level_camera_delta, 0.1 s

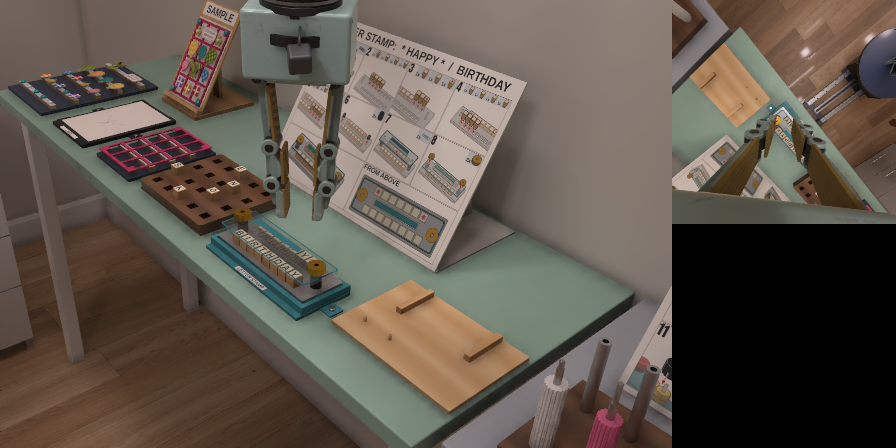R -27 442 796, 1 100 0, -99 1 12, 32. Camera 615, 2 52 86, 100 -4 0

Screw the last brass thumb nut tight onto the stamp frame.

R489479490499480501500
